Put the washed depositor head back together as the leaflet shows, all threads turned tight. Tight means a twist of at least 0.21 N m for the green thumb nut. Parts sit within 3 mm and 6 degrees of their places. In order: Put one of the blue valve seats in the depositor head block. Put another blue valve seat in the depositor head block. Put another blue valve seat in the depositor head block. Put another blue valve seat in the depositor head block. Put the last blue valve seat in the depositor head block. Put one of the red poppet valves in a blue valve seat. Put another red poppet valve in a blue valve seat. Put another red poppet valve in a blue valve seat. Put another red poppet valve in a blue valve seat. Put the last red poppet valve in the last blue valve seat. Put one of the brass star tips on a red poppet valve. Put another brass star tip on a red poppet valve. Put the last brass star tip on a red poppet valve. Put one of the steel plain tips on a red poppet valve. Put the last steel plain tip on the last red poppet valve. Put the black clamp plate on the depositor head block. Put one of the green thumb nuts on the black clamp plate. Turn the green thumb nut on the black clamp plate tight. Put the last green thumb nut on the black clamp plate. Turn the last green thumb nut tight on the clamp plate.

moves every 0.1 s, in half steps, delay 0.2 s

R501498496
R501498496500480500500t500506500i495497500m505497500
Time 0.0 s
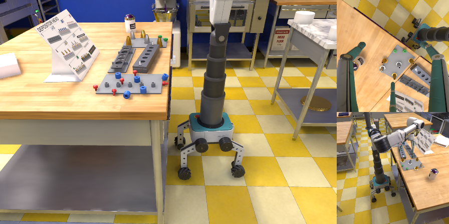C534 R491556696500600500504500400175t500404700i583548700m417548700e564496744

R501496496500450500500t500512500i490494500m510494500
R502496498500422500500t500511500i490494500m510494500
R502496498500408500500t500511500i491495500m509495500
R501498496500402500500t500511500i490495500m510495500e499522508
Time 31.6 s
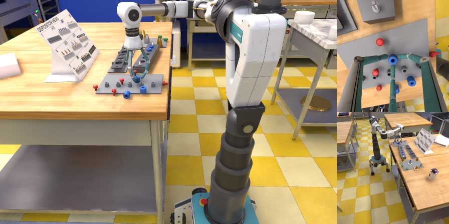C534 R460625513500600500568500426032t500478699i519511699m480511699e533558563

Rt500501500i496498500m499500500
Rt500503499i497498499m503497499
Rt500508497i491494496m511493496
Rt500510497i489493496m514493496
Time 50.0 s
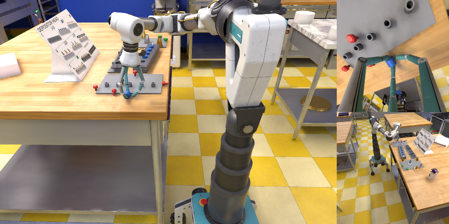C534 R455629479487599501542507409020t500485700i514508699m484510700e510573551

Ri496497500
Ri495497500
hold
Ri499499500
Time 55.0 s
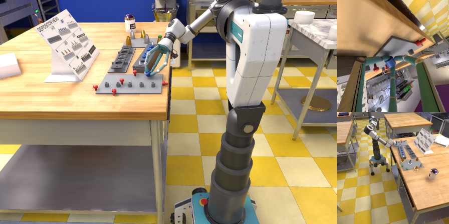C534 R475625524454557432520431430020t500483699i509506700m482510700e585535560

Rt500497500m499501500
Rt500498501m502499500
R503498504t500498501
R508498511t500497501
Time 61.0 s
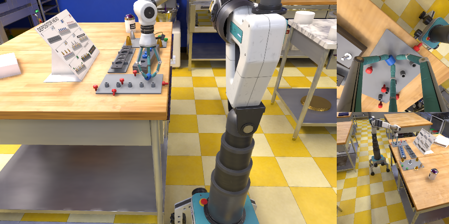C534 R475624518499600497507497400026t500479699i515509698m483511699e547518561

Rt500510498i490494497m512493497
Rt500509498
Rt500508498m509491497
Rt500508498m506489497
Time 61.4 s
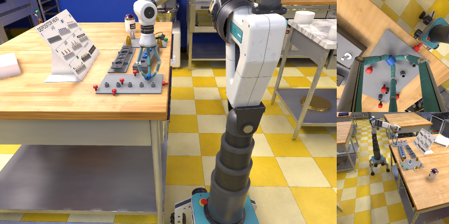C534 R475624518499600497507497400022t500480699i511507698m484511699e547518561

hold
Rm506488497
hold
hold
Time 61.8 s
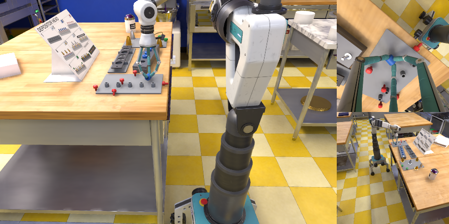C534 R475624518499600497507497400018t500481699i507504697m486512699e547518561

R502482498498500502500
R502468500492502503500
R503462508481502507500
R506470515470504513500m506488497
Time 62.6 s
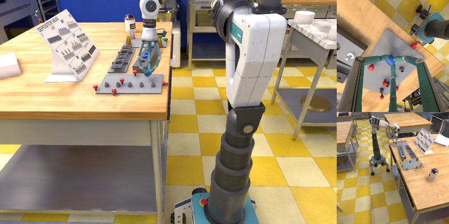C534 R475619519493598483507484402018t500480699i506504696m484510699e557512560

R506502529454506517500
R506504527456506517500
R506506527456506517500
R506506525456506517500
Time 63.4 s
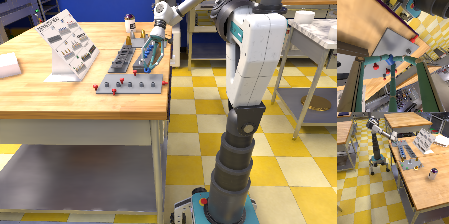C534 R475619526474576440507440421018t500480699i506504696m484510700e574522560

R501520510
hold
R502502500496502503500
hold
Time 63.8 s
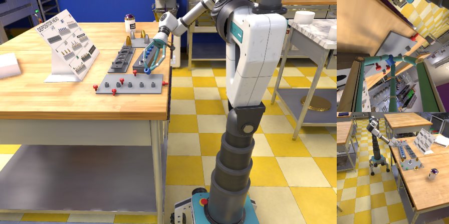C534 R475621528467559426510425435018t500480699i506503696m484510700e574529562

hold
R502496498500500500500
hold
hold
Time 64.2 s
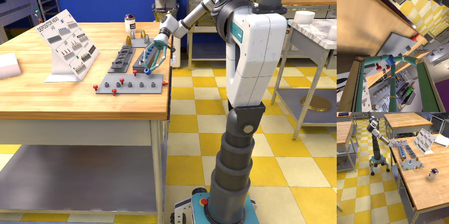C534 R475621528466557426511424436018t500480699i506503696m484510700e574530562

R502510498
R502520498t500506498m506491497
R502520498t500502500m502497499
Rt500499500i501500500m499500500
Rt500499500i501501500m499501500
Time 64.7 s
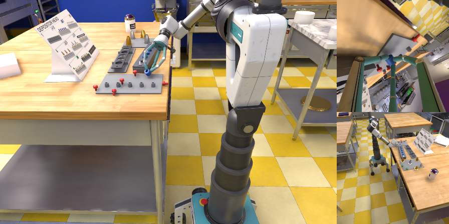C534 R475623528466558426511424436018t500480699i506503696m484510700e574530562

Rt500498500i502501500m498501500
Rt500498500i503502500
Rt500498500m498500500
Ri506503501m499500500
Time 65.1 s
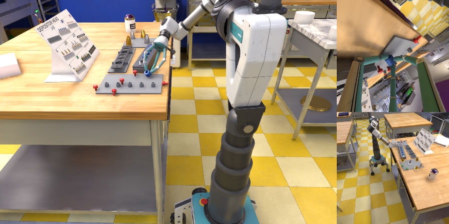C534 R475624528466558426511424436022t500478699i508504696m482512700e573531563

Rt500498500i505503501m499500500
R504498501t500498500
R507498505t500496500i504503501m498501500
R510496511t500495501i506504502
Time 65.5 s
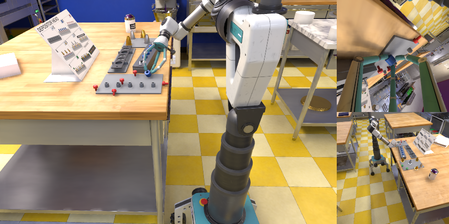C534 R475624528466558426511424436028t500477699i513508697m480512700e573531563

R510494515t500494501i507504502m498501500
R513494518t500493501i506503501m498501500
R513492520t500492500i504502500
R515488520t500492500i503502500m498501499
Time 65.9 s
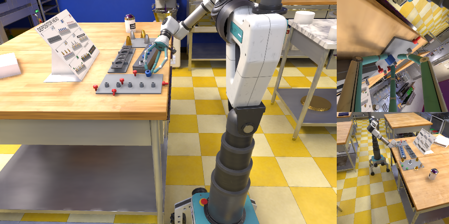C534 R477624530466558426511424436037t500474699i520512699m478513700e573530563

R513486518t500493501i502501500m499500500
R510488513t500496501m499500500
Rt500504500
Rt500506500
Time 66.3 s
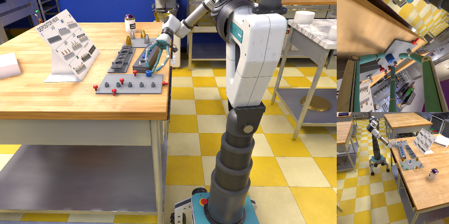C534 R479623533466558426511424436047t500466700i524514699m476514699e575529562

hold
Rt500502500
hold
R502496498502498500500
R503488504508496501500
R503480506519492503500e510492497
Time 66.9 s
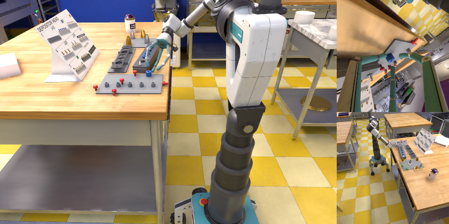C534 R479622534466558426511424436043t500472700i524514699m476514700e575529562

R503472504529486504500e513484494
R500470498537482507500
R497472492541480506500
R492476489543478506500
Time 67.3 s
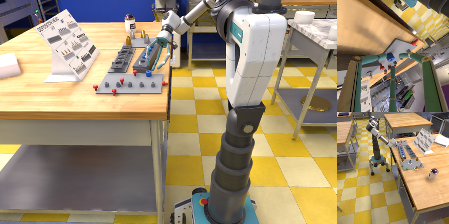C534 R479620535468563429514429431043t500472700i524514699m476514700e577527561

R490480485541476504500
R489484481541476502500
R489486479540476500500
R489488477540474500500
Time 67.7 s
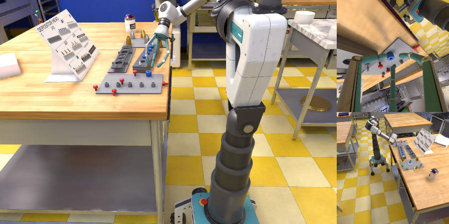C534 R479618535474577441524447419043t500472700i524514699m476514700e578522560

R487490478540474500500
R487492478540472498500
R487492478540472496500e458494506
R487492478540470496500e455504509
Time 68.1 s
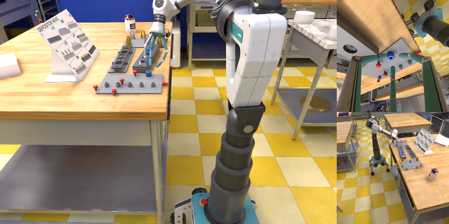C534 R477617533481588457536465413043t500472700i524514699m476514700e574518559

R487494478538470494500
R487496478537470492500
R486498476537470490500
R486500476535470491500
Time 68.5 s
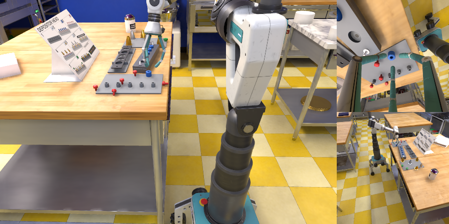C534 R476617531489596474549483415043t500472700i524514699m476514700e568517560

R487506480533472491500
R489512483529476492500
R494510489519484493500
hold
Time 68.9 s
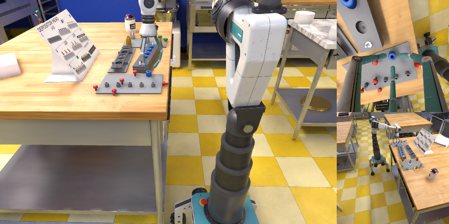C534 R474617529497600492562495422043t500472700i524514699m476514700e558522563

hold
hold
R502498498
hold
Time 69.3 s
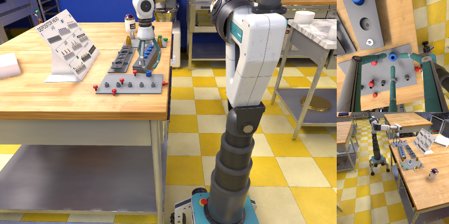C534 R473619529500600500567500426043t500472700i524514699m476514700e552528564

R502500498
R502510498
R502522498
R502530498
R502530498
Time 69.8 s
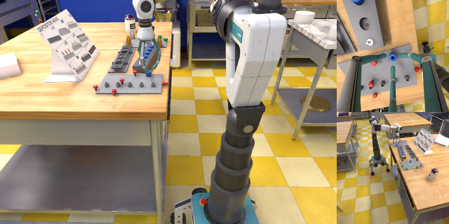C534 R473620529500600500568500426043t500472700i524514699m476514700e552528564

R502520498
hold
R502502498
hold
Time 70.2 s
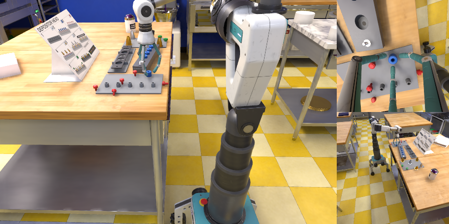C534 R473625529500600500568500426043t500472700i524514699m476514700e551530564

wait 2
Rt500506500i496498500m504497500
hold
Rt500506500i496498500m504498500
Rt500505500i496498500m505498500
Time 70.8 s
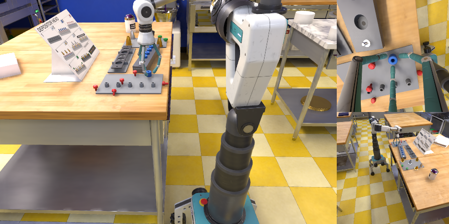C534 R473625529500600500568500426037t500476700i522513699m478512700e551530564

Rt500505500i496498500m505498500
Rt500506500i496498500m504497500
Rt500501500i500499500m501499500
Rt500505498i493496498m507495497
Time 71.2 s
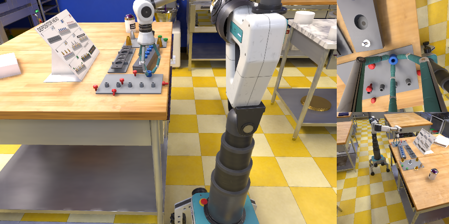C534 R473625529500600500568500426026t500482700i518511699m483510700e551530564

Rt500510496i487492495m514492495
Rt500514495i482490493m518490493
R502486498
R502468498
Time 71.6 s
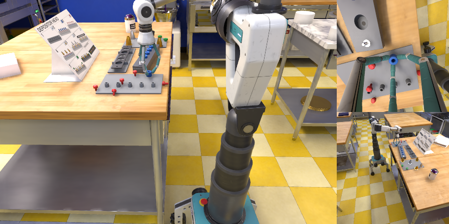C534 R473625529500600500568500426024t500483699i517510699m484510699e551530564

R499442504500502500500m517489494
R496416515500504500500
R487408538500506500500
R478414568500508500500
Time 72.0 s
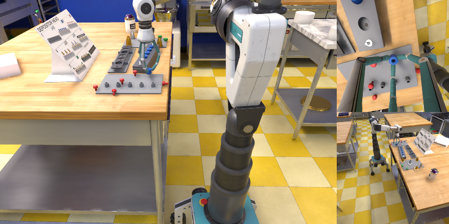C534 R473620529500600500567500426023t500484699i517510699m485510699e552528564

R467438594500508500500
R462466611500508500500
R460494613502508500500
R465518604502506500500
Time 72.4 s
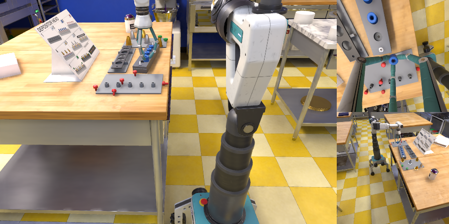C534 R469608540500600500564499423023t500484699i517510699m485510699e554524563

R474534581502506502500
R483542551
R494536525
R499524506
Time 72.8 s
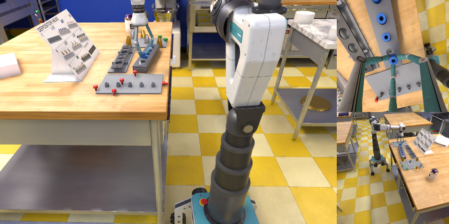C534 R464611556501600500561499421023t500484699i517510699m485510699e552527564

hold
hold
hold
hold
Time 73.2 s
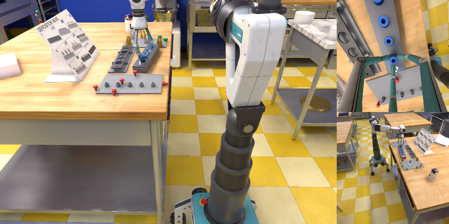C534 R463615558500600500561500421023t500484699i517510699m485510699e552529564

hold
hold
R504496497
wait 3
R500508500
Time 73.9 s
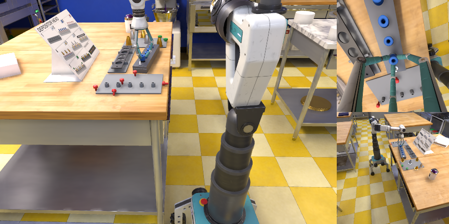C534 R463615558500600500561500421023t500484699i517510699m485510699e552528564

R500518500
R500528500
R500528500t500509497i486493495m513492495
R500520498t500503499i495498498m505497498
Rt500499500i501500500m499500500
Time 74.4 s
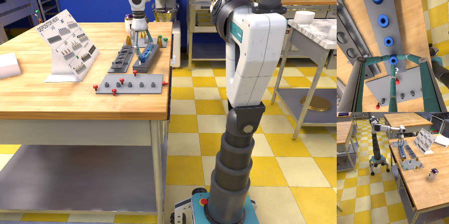C534 R463617558500600500561500421023t500484699i517510699m485510699e551529564

Rt500499500i501500500m499501500
Rt500498500i502501500m499501500
Rt500498500i502501500m498501500
Rt500494500i505503500m495503500
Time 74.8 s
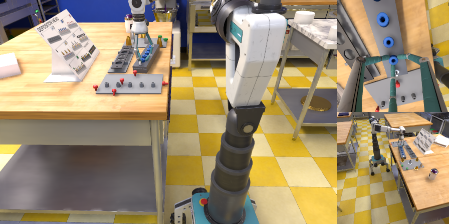C534 R463620559500600500561500421027t500482699i518511699m483510699e551530565

Rt500492500i505503500m492504500
Ri503502500m492504500
hold
Rm499500500
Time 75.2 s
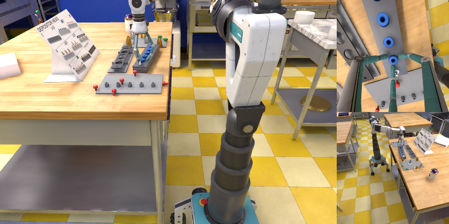C534 R463620559500600500561500421038t500475699i523514699m478513699e551530565

Rm502499500
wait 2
R502480498t500499500
R501462496t500502500i498499500m502499500
R500446488t500504500i497497500m504498500
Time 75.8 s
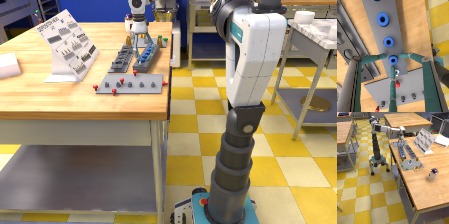C534 R463620558500600500561500421043t500473699i524514699m476514699e551530565

R498440474t500500501i500499500m500499500
R492448443t500504499i494496499m506496499
R483462412t500502500i499500500m501499500
R477480386t500505499i495498499m505497499
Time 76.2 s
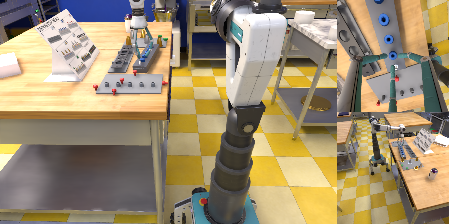C534 R462613557500600500561500421038t500474700i522512699m478513699e551529564

R474496379t500499501i501501501m499501501
R477514386
R479530402
R488540431
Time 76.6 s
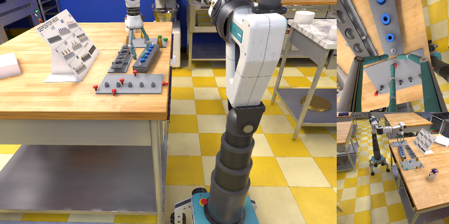C534 R459610540500600500561500421031t500477699i519511699m481511699e545539565

R494542458
R499530480
hold
hold
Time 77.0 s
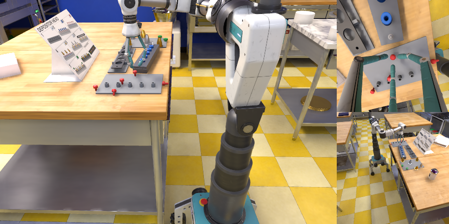C534 R456616530500600500561500421033t500476700i520512700m480511700e537554564

R502500498
hold
hold
R502510498
R500522498
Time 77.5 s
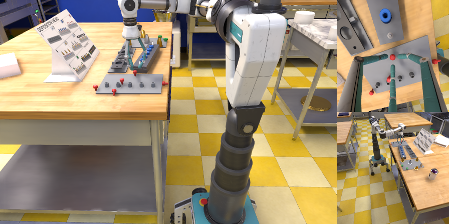C534 R456618529500600500561500421033t500476700i520512700m480511700e537555564

R500532498
R500530498
R502522498
hold
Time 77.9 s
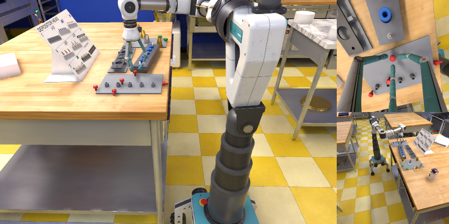C534 R456621529500600500561500421033t500476700i520512700m480511700e537555564

hold
hold
hold
Rt500506500i496497500m505497500
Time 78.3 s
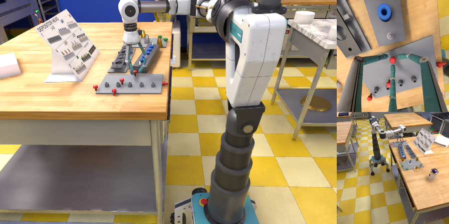C534 R456624529500600500561500421033t500476700i520512700m480511700e538555564

hold
Rt500506500i495497500m505497500
Rt500506500i495498500m505497500
Rt500506500i495498500m505497500
Rt500501500i499499500m501499500
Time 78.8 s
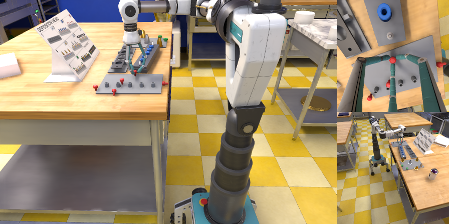C534 R456624529500600500561500421021t500483700i515508700m486508700e538555564

Rt500504498i494496497m507496497
Rt500509496i489493495m512493495
Rt500512496i486491494m515492494
Rt500511496i486492495m514492494
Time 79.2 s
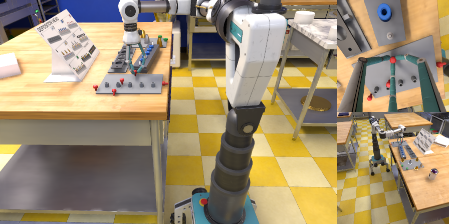C534 R456624529500600500561500421017t500485700i513508699m487508700e538555564

R501486496
R502468498
R503442504
R504418516
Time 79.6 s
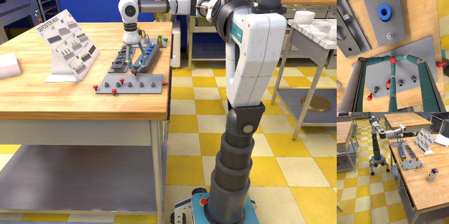C534 R456623529500600500561500421016t500486699i513508699m488508699e538555564

R510408543
R515414577
R522434608500500498500e558392508
R527456629e567382502
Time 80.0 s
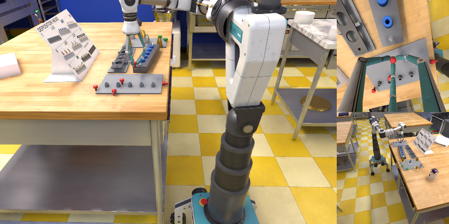C534 R457612533500600500561500421016t500486699i513508699m488508699e538552564

R529474641e562396497
R528486648
R528492648
R528496648
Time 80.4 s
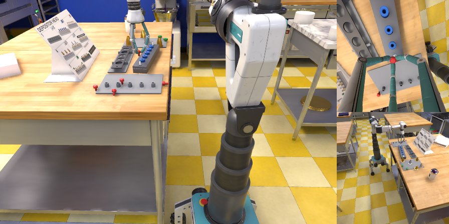C534 R461605553501600500561499421016t500486699i513508699m488508699e547535565

R530498647
R530498647
R530498647
R530498647
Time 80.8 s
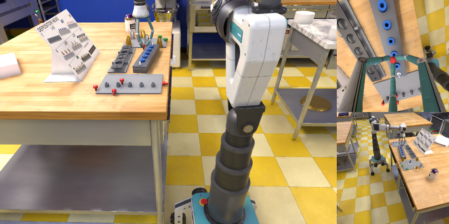C534 R465605577501600499561499421016t500486699i513508699m488508699e553527564

R529504641
R528510635t500510497m513490494
R525520612
R520532578
